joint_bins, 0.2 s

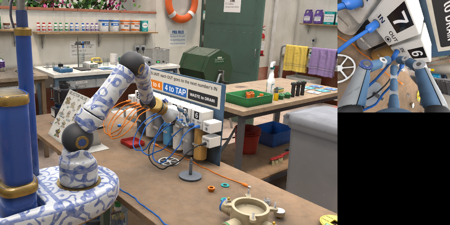R joints 8 36 37 107 62 -42 2, 690 127 220, 84 -12 -52, 14 -90 42, 13, tips 0 -15 147, 12 7 147, -13 8 147. Torso joints 516. Base. Camera -477 -1169 741, 61 75 -26, 78 -62 4

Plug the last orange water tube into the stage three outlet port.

133 115 129 134 139 135 122 34 128 128 128 128 128 128 128 128 128 128 128 128 128
